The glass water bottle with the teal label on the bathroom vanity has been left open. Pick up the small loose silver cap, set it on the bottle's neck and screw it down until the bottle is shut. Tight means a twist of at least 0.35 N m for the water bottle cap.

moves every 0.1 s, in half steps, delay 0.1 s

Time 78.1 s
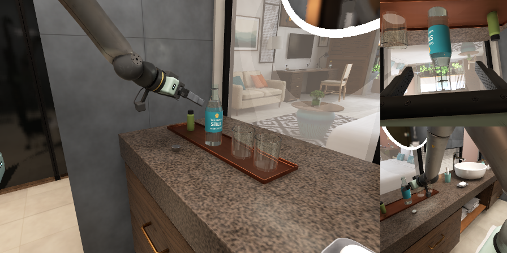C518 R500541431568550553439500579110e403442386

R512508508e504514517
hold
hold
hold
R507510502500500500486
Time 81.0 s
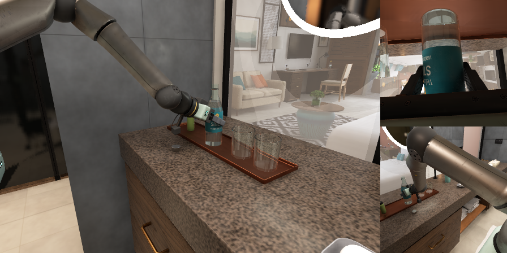C518 R522562444569550553439500579063e417470405

R500490500
R499476498
R498450491e492458475
R493436477e488444465
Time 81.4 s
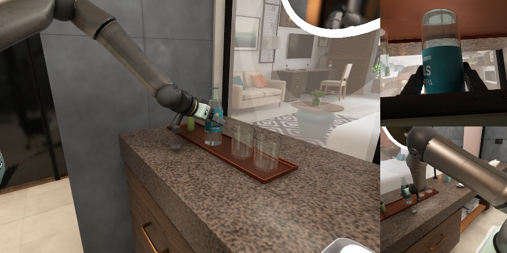C518 R522559444568550553439500579063e416466402

R485450442e488446465
R476474410e493456467
R473490394e500466469
R471498396e504472470
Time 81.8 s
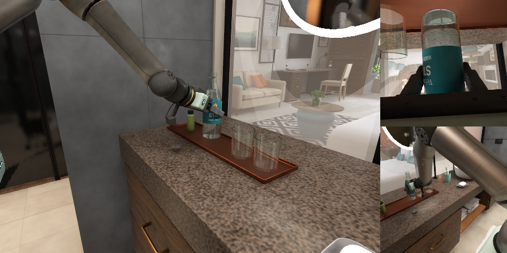C518 R518551432568550553439500579063e414457397

R473502402e508478472
R477508412e515488477
R484524435e519506492
R489540459e525526508
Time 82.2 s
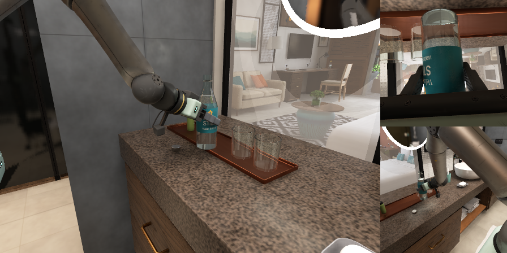C518 R512552410568550553439500579063e416453391

R494544481e523534517
R499536493e519530516
R499526498e512522511
R497514500e505512506
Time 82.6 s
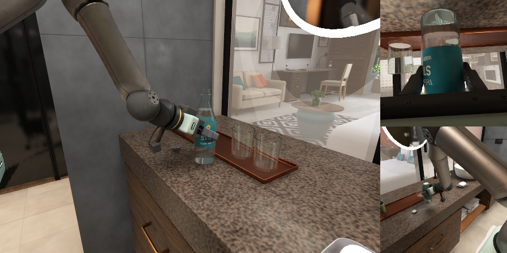C518 R511562405568550553439500579063e421460394

R499504498e503504503
Re501502502
hold
hold
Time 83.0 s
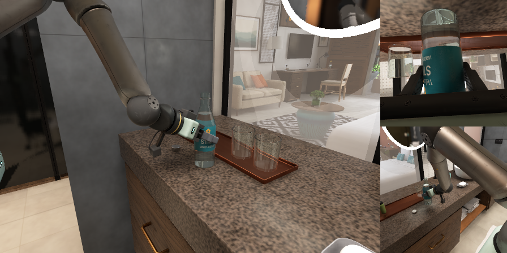C518 R511563405569550553439500579063e422460394

R500504500500500500531
R499502498
R487500490
R470496481498500501500
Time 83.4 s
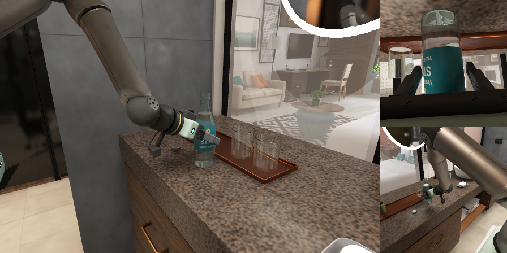C518 R511563405568550553439500579094e421460394

R440496467495500507500
R412498462486498515500
R390500486474494531500e432420458
R388504514463492543466e425410438
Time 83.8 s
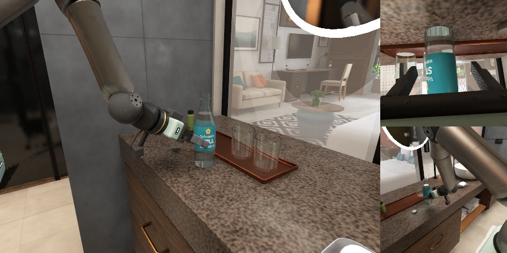C518 R495563398563559550438501578094e412449389

R425504523469494535500
R467502520480498520500
R487504522486498515500
R487502522488498513500
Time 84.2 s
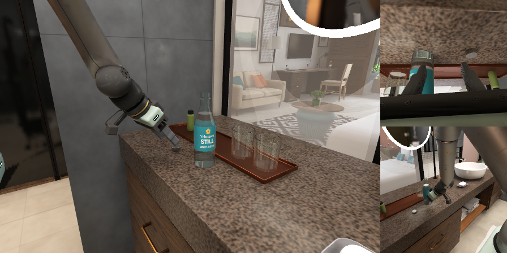C518 R482563402548579539435502576060e405441382

R487504519489498515500
R486506520489498515500e529486454
R493500522491498511500e524490461
R493496522492496509500e500500497
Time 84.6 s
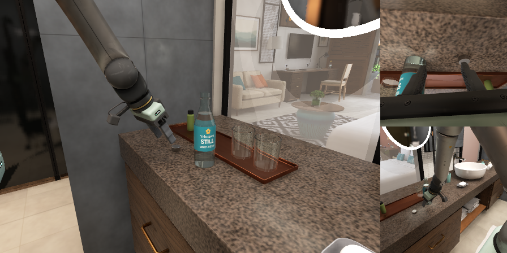C518 R479564407537587531434501575060e409437373

R490500525490496513500e480510535
R495508534484498519500e470530576
R504512541478498524500e467550597
R507512544474496525500
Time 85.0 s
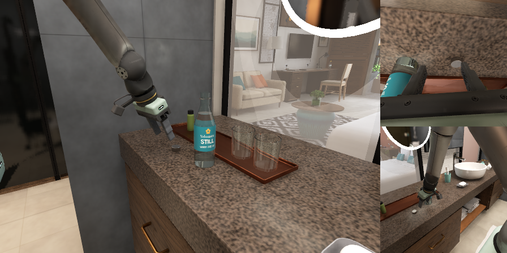C518 R478565414526594524432500573060e404444387

R510510542475496524500
R520512548477496525500
R529514552478498524500
R527512540483498517500
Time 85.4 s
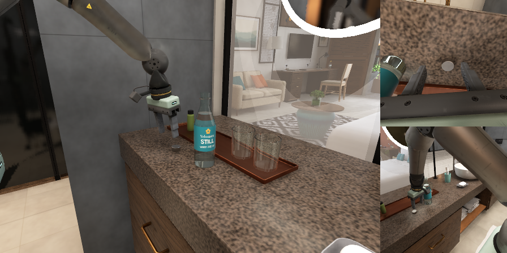C518 R481567425507600506429501571060e406460403

R515506524492498509500
R508502512
hold
hold
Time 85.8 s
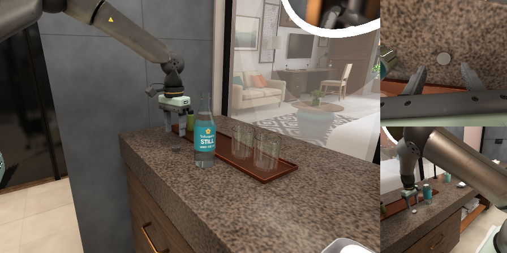C518 R484568429501600500429500570060e409465405

hold
R500514500
R500530500
R502544499
R500550500e512530514
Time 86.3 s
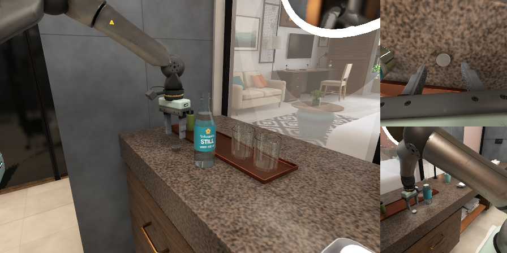C518 R485573429501600500429500570060e411467406

R500548500500500503500e510532515
R500538500e511524509
R500524500500500500500
R500514500
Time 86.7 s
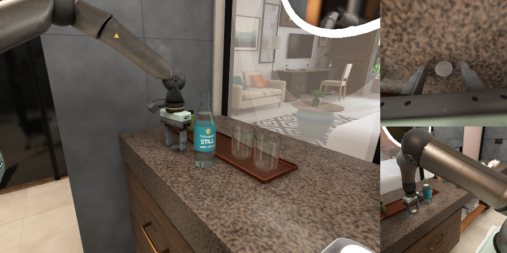C518 R485582429499600500429499570060e413472408

R500508500
hold
hold
R500498500500500500460
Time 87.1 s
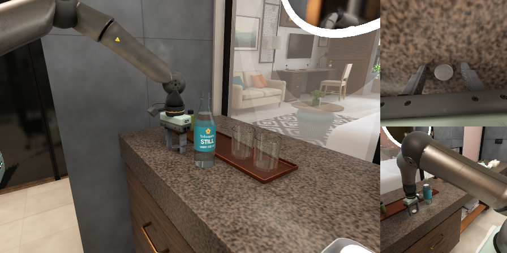C518 R484584429500600500429500570060e413473409

R500498500500500500460
R500500500500500500461
hold
hold
hold
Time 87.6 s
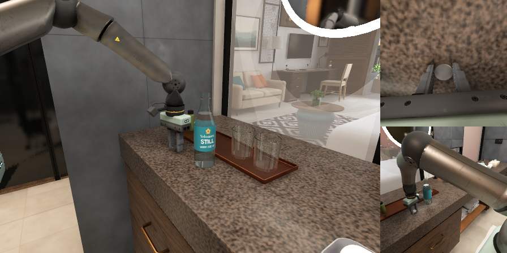C518 R484584429500600500429500570030e413473408

R502488499
R503472497
R505448493500496500500
R506424492500486500500
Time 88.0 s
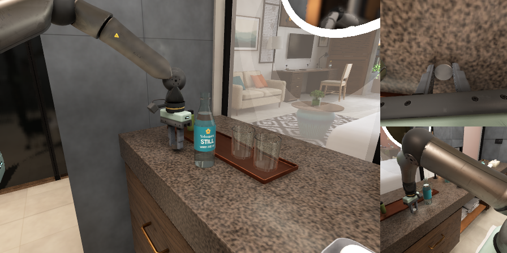C518 R485577429500600500428500569030e412469407

R508400491500460500500
R511386488500432500500e490438458
R511386488500418500500
R511394488500412500500
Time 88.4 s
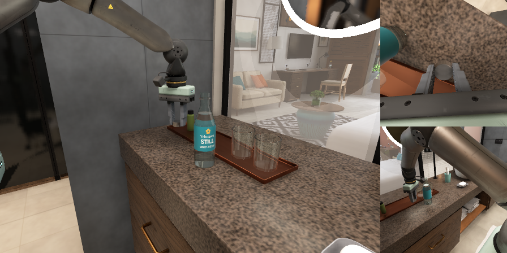C518 R487553426500600501405500530030e411456398

R513402484498408501500
R516406481500408500500
R522410476500408500500e509468455
R528414465500410500500e513476457
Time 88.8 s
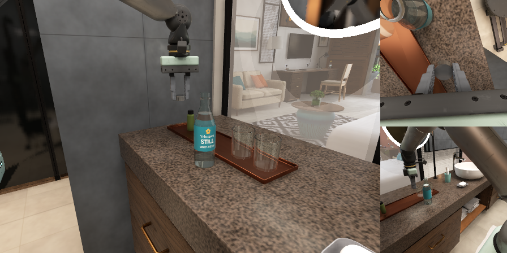C518 R491532422500600500408500461030e412447386

R541428452500414500500e523482454
R549442440500420500500e530488456
R549468440500436500500
R542490448500454500500
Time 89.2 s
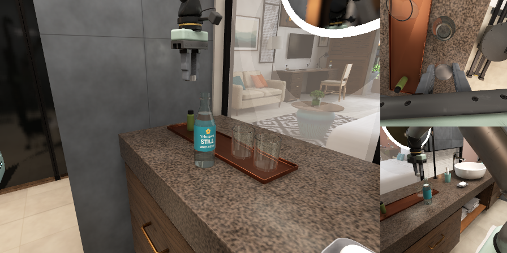C518 R499520411500600500442500419030e417444378

R531500463500472500500
R519502479500486500500
R508502491
hold
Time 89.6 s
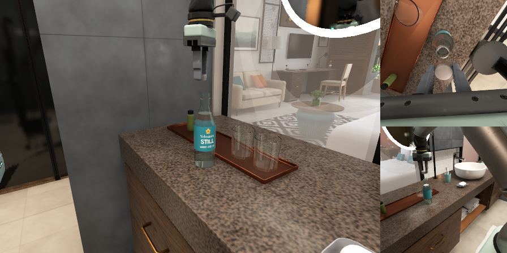C518 R505519404499600500458500409030e422444374

hold
hold
R506506498502498499500
R510514497
R512522495
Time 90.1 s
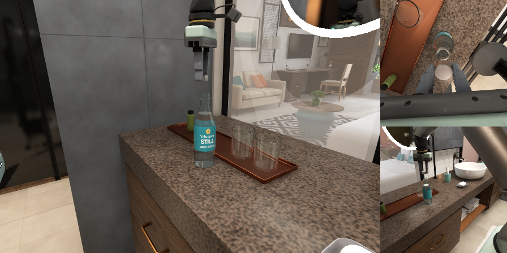C518 R506521404500600501459501409030e423445374

R513526497
R509526498499500498500
R503522497
R499518498
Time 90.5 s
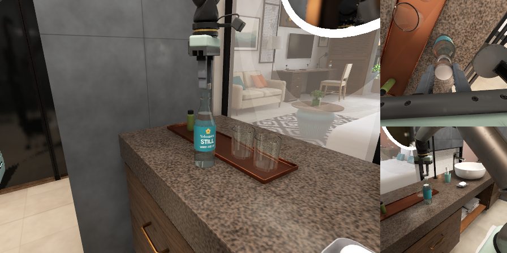C518 R508526403500600500459500409030e424447374

R502518499
R500514500
R500512500
R500508500
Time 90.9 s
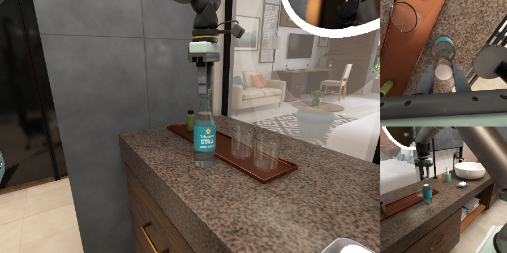C518 R508529403501600500459500409030e425447375

R500506500
hold
hold
R500504500500516500500
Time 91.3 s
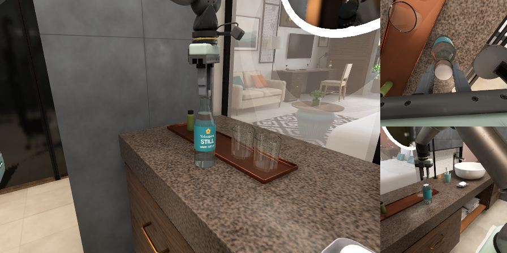C518 R508530403500600500459500409030e425448375

R500508500500536500500
R500510500500564500500e494510521
R500512500501588502500e492512528
R500512500500602500500e492512528
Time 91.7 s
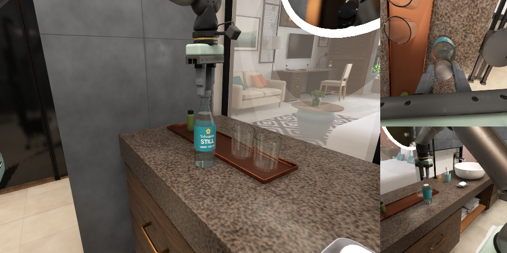C518 R508530403500600500429500430030e425448377

R500514500500608500500e491514526
R500516500500610500500e492516528
R500518500500610500500e491516529
R500518500500610500500e492518531
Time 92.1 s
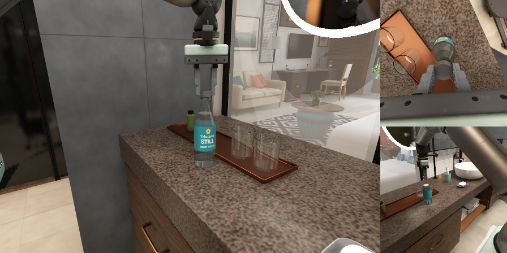C518 R508530403500600500400500503030e423451383

R500520500500610500500e492520531
R500522500500610500500e492520531
R500524500500610500500e492522531
R500526500500610500500e492526531
